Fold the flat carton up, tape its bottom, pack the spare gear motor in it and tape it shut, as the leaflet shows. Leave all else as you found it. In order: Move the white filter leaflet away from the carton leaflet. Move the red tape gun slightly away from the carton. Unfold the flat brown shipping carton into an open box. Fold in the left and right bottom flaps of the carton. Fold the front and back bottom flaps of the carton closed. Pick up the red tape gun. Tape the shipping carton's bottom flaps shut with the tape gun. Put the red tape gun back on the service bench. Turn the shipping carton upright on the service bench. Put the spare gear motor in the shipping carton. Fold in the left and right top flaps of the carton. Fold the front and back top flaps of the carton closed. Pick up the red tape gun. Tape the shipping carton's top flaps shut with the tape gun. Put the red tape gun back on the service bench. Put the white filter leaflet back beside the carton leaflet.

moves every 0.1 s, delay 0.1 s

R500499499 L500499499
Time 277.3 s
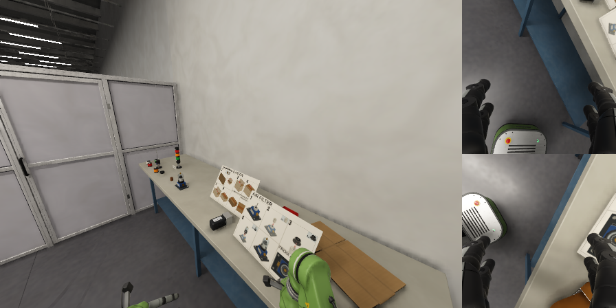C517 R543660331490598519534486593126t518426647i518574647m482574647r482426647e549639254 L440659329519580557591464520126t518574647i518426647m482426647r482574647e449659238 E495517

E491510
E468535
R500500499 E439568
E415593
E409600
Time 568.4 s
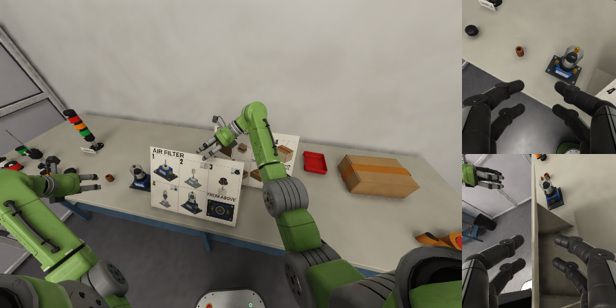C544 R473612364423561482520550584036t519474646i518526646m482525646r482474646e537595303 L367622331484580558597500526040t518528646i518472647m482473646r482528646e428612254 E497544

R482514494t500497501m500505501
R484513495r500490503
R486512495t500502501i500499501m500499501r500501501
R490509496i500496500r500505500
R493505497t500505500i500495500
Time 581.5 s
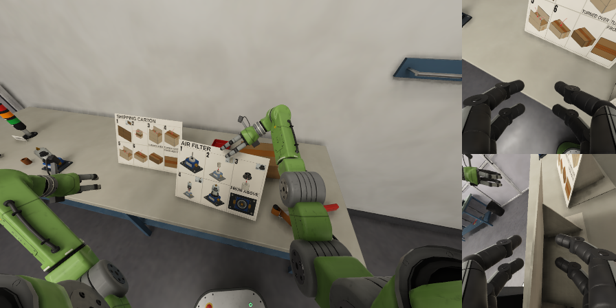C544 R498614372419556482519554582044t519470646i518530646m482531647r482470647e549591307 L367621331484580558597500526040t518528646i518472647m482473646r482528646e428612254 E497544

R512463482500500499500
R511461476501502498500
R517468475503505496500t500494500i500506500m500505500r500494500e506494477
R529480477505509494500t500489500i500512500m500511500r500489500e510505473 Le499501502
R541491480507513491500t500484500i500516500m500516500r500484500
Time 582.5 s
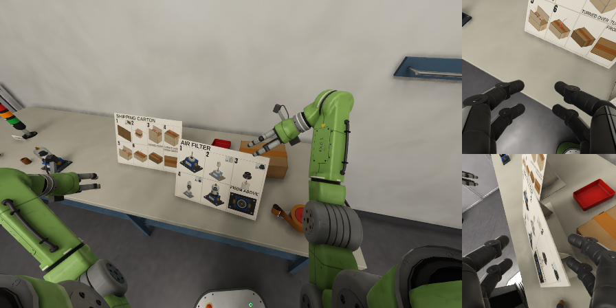C544 R530595356433571519555531578078t519453646i518547647m482547647r482453647e558594282 L367620332484580558597500526040t518528646i518472647m482473646r482528646e428611255 E497544

R551505484510518488500
R549505484509518488500
R542504486508515489500
R530503490505511492500
R518502494503506495500
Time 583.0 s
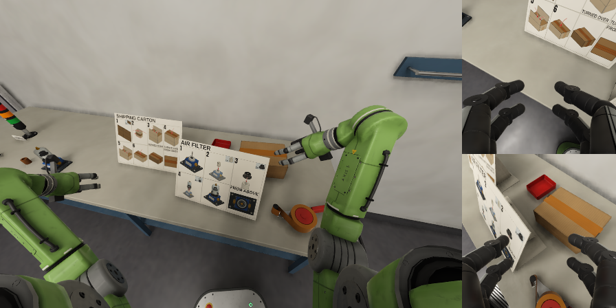C544 R557597349460576551581503558079t519453646i518548647m482548646r482452647e562608270 L367620332484580558597500526040t518528646i518472647m482473646r482528646e428611255 E497544

R508501497501503498500
hold
hold
hold
hold
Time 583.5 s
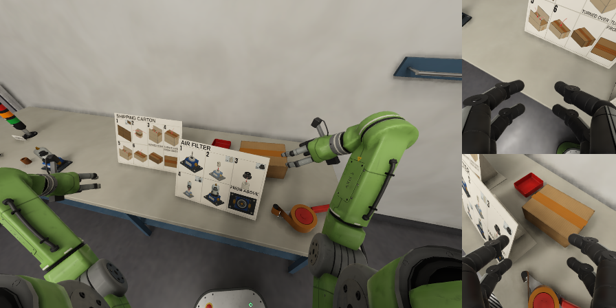C544 R560598348465576554584500555079t519453646i518548647m482548646r482452647e562609269 L367621332484580558597500526040t518528646i518472647m482473646r482528646e428611255 E497544

hold
R500500499
hold
hold
hold
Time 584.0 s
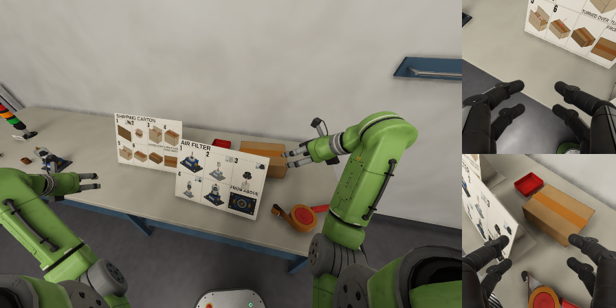C544 R560598348465576554584500555079t519453646i518548647m482548646r482452647e562609269 L367620332484580558597500526040t518528646i518472647m482473646r482528646e428611255 E497544

hold
hold
hold
hold
hold
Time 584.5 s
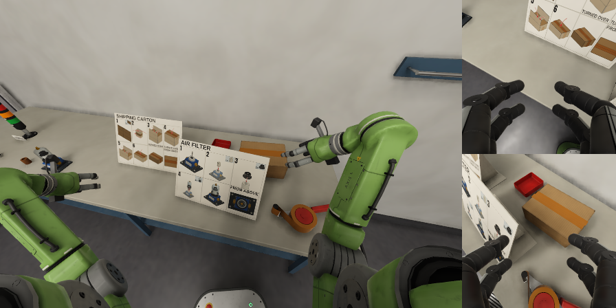C544 R560598348465576554584500555079t519453646i518548647m482548646r482452647e562609269 L367620332484580558597500526040t518528646i518472647m482473646r482528646e428611255 E497544

done
